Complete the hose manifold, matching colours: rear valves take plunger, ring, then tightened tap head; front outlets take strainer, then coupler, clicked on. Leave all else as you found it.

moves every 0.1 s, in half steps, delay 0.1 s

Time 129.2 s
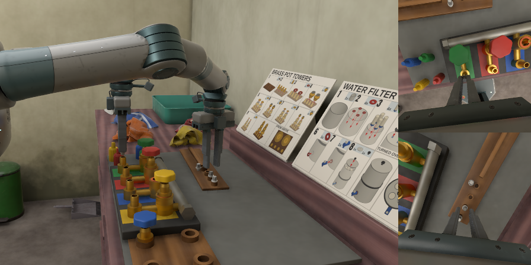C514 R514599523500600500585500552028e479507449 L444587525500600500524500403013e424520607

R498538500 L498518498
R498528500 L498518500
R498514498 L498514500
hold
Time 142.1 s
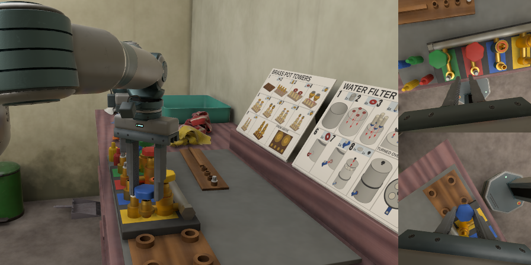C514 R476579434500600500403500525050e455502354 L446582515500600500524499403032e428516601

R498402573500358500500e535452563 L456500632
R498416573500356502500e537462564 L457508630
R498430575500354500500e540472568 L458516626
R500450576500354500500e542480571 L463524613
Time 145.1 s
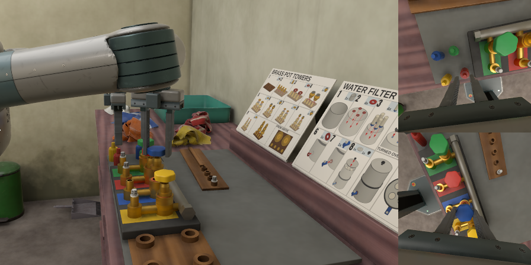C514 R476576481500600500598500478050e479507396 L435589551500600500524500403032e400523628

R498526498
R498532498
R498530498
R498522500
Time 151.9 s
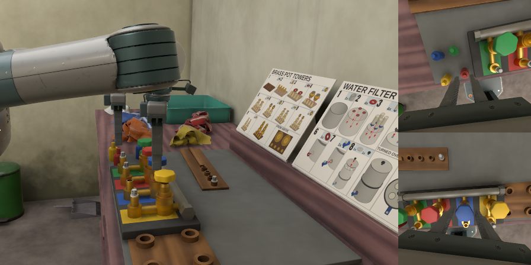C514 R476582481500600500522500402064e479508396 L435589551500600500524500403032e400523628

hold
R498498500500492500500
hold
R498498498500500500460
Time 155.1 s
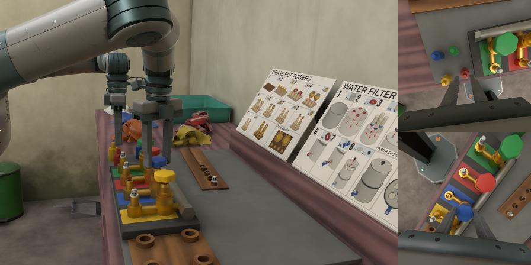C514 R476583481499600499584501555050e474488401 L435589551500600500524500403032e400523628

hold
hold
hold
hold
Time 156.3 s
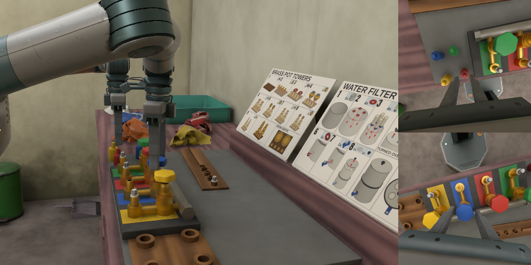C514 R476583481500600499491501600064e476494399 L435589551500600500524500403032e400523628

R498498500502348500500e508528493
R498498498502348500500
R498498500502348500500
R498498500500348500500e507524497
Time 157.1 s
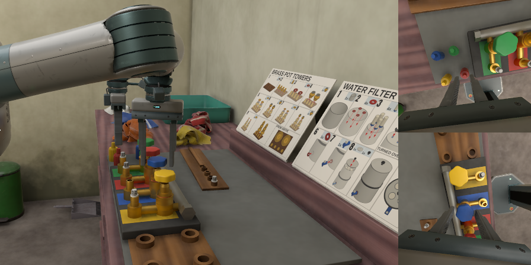C514 R476583481500600500402500481064e478502397 L435589551500600500524500403032e400523628

R498498500500348500500
R498500498500348500500
R498500498500348500500e504522499
R498498498500348500500
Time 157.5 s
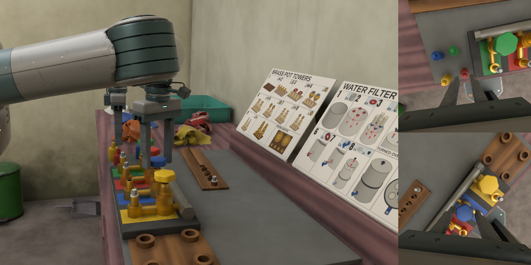C514 R476583481500600500448500414064e479506396 L435589551500600500524500403032e400523628

R498498500500350500500
R498498500500358500500e504516501
R498498500500396500500
hold
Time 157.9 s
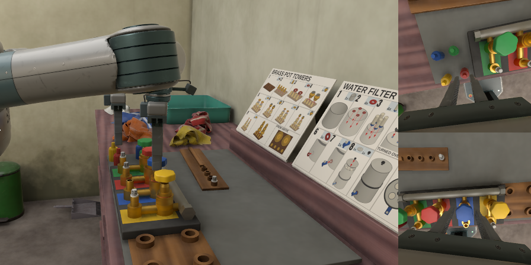C514 R476583481500600500522500402064e479508396 L435589551500600500524500403032e400523628

hold
R498500500500492500500
hold
R498500498500500500460
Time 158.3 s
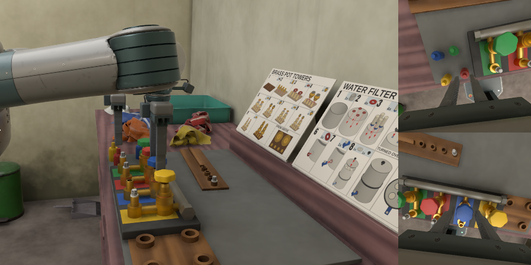C514 R476583481500600500533500405064e479508396 L435589551500600500524500403032e400523628

R498498498500500500460
R498498498500500500460
R498498498500500500490
R498498498500508500490
R498498498500546500490
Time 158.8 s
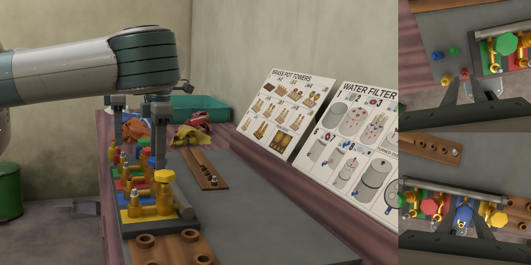C514 R476583481500600500533500405050e479508396 L435589551500600500524500403032e400523628

R498498498500590500500
R498498498500624500500e498486502
R498498498500642500500
R498498498500648500500
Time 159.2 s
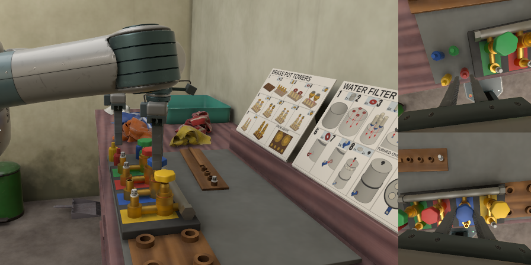C514 R476583481500600500486500401050e479506396 L435589551500600500524500403032e400523628

R498498498500650500500e497480505
R498498498500652500500
R498498500500652502500
R498498500500652502500e497478505
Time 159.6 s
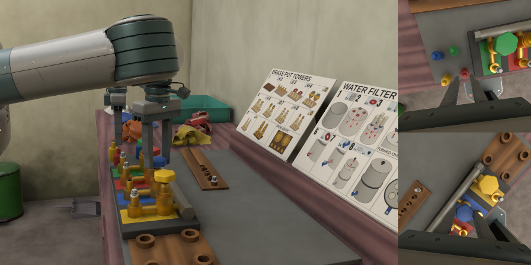C514 R476583481501600500418501443050e478503396 L435589551500600500524500403032e400523628

R498498500500652502500
R498498500502652502500
R498498500502652502500e497482505
R498498500502652502500
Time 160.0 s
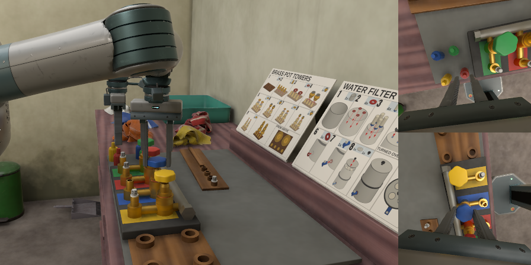C514 R476583481502600500403502523050e477500398 L435589551500600500524500403032e400523628

R498498498502652502500e495478505
R500498498503652503500
R500498498503652503500
R500498498503652503500e493478503
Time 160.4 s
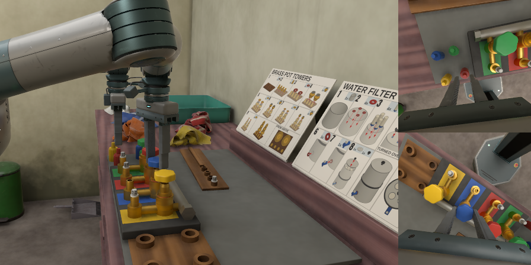C514 R476583481502600498451502587050e477496399 L435589551500600500524500403032e400523628

R500498498504652501500
R500498498504652499500
R500498498504652499500
R500498498502652498500e491474502
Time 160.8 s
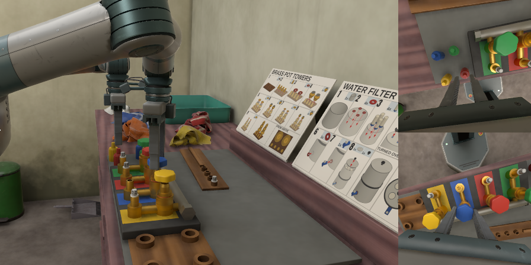C514 R476583481500600498532502595050e476492400 L435589551500600500524500403032e400523628

R500498498502644498500
R500498498502604498500
R498498498500560498500
hold
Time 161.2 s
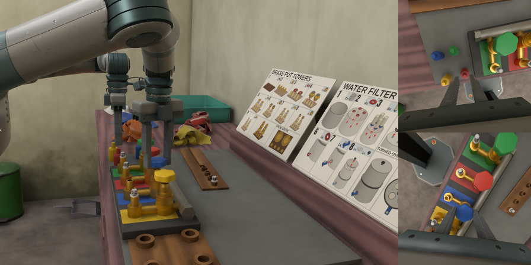C514 R476583481499600499586501551050e474488401 L435589551500600500524500403032e400523628

hold
hold
hold
R499496496500464498514
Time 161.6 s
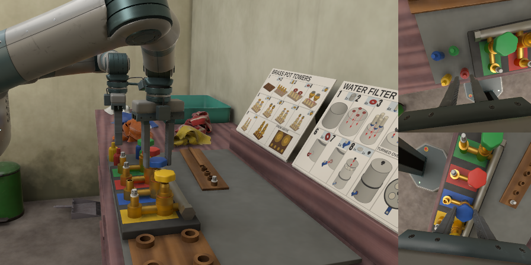C514 R476583481499600499589501545050e474488401 L435589551500600500524500403032e400523628

R499496496500426498500
R498496498502388498500e506520491
R498498500502368498500
R500500500500356500500
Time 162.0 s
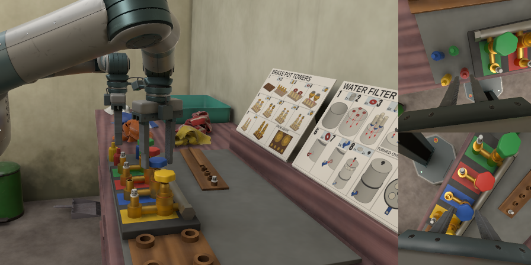C514 R476583481500600500564500576064e475490399 L435589551500600500524500403032e400523628

R498500500500352500500
R500500500500350500500e509530496
R498498498500348500500
R498498500500348498500
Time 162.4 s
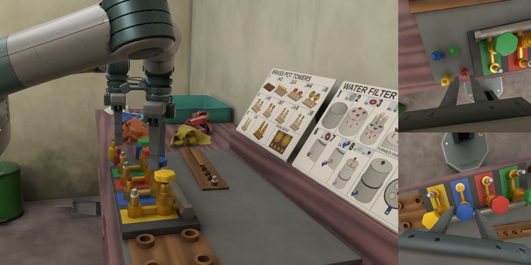C514 R476583481500600500489500599064e476495399 L435589551500600500524500403032e400523628

R498498498500348500500e508526493
R498498500502348500500
R498498500500348500500
R498500500500348500500e505522495
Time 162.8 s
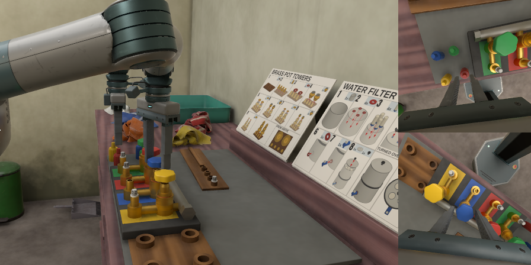C514 R476583481500600500419500558064e477499397 L435589551500600500524500403032e400523628

R498500500500348500500
R498498500500348500500
R498498500500348500500
R498498500500348500500e505520497
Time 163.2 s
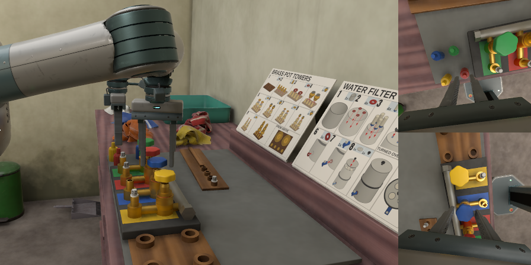C514 R476583481500600500402500479064e478503397 L435589551500600500524500403032e400523628

R498498498500350500500
R498498498500350500500
R498498500500348500500e505522497
R498500500500348500500
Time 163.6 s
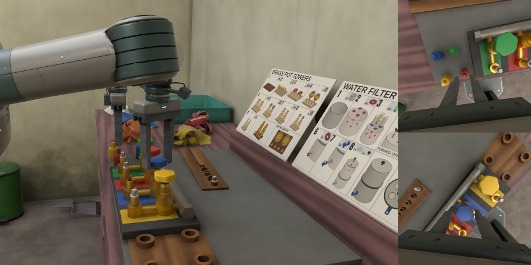C514 R476583481500600500450500414064e479506396 L435589551500600500524500403032e400523628

R498500500500348500500
R498500500500348500500e504516501
R498498498500348500500
R498498498500348500500
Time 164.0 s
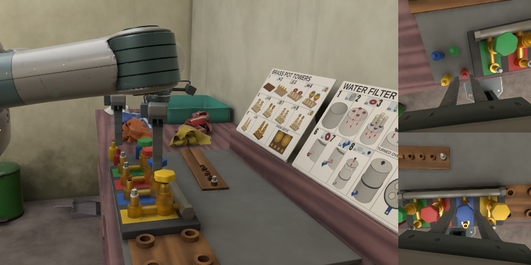C514 R476583481500600500531500405064e479509396 L435589551500600500524500403032e400523628

R498498498500350500500
R498498500500358500500e503514503
R498498500500374498500
R498498500500412498500
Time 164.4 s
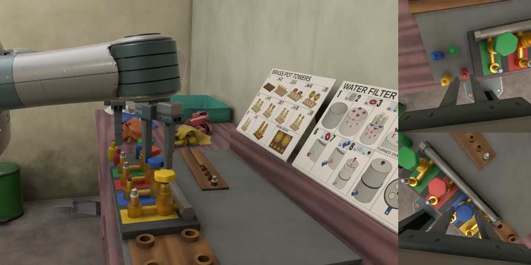C514 R476583481499600500590501456064e480511396 L435589551500600500524500403032e400523628

hold
R498498500
R498498500500494500500
hold
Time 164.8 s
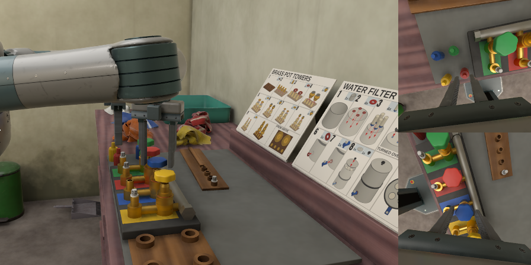C514 R476583481500600500599500484064e480512396 L435589551500600500524500403032e400523628

hold
R498498500500500500460
R498498500500500500460
R498498500500500500460
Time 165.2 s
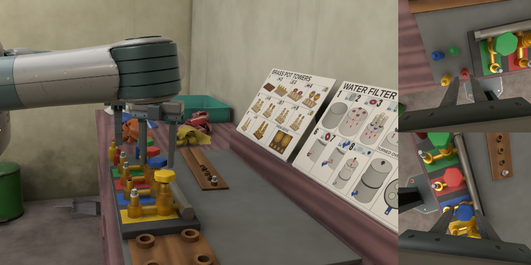C514 R476583481500600500599500485050e480512396 L435589551500600500524500403032e400523628

R498498498500500500490
R498498498500504500490
R498498498500526500490 L498502498
R498500498500554500500 L498508498
R498500498500590500500e499490506 L498522498
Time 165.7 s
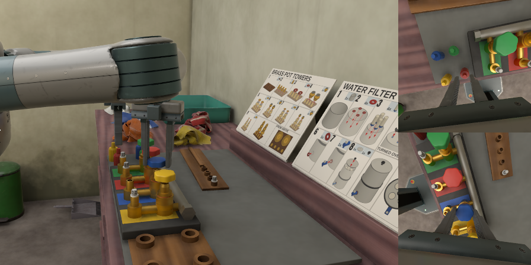C514 R476583481500600500598500478050e480512396 L435589551500600500524500403032e400523628

R498500500500620500500 L498534498
R498500500500638500500 L498540498
R498500498500648500500e499488506 L498540498
R498500498500650500500 L500530500
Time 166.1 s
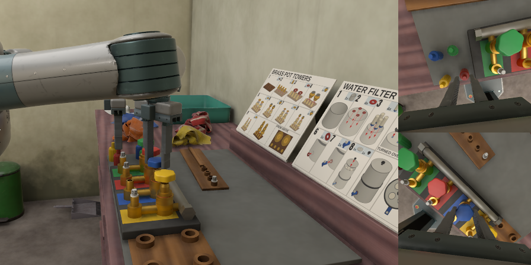C514 R476583481500600500565500424050e479510396 L435594551500600500524500403032e400527628

R498500498500652502500e498484502 L498520500
R498502498500652502500 L498510500
R498502498500652502500
R498502498500652500500e497482503
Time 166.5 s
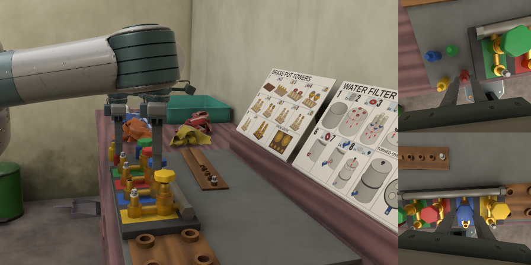C514 R476583481500600500488500401050e479507396 L435598551500600500524500403032e400529628

R498502498500652500500
R498502498500652500500
R498502498500656500500e497484503
R500502498500662500490 Le500496500
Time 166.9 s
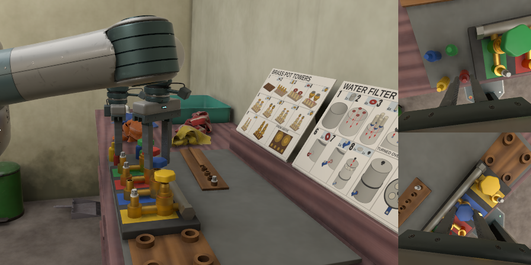C514 R476583481500600500421500439051e478504397 L435598551500600500524500403032e400529628

R498502498500662500490
R498502498500662500490e497480503
R498502498500662502500
R498502498500662500500
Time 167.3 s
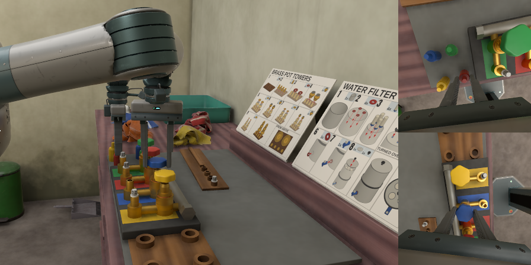C514 R476583481500600500401500517051e478501397 L435598551500600500524500403032e400528628

R498502498500662500500e496478507
R500502500500664498500
R500502500500664498500
R500502500500662498500e494474509
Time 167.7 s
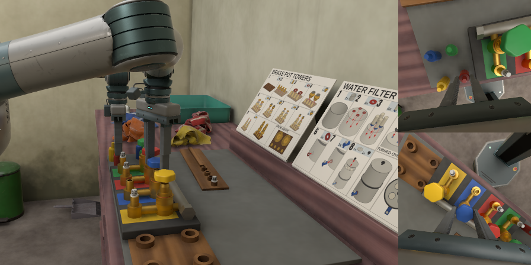C514 R476584481500600500446500584051e477497398 L435598551500600500524500403032e400528628

R500500498498662500500
R498500498498662500500
R498500498498658500500
R498500498498642500500
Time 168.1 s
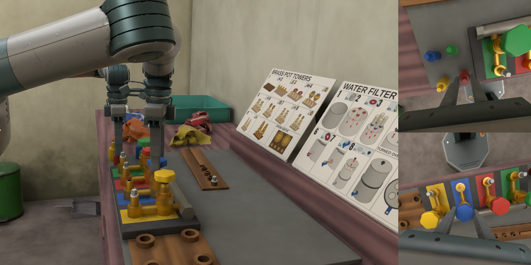C514 R476584481500600500527500596051e476494399 L435598551500600500524500403032e400528628

R498500498500618500500e496480509
R498500498500580500500
hold
hold
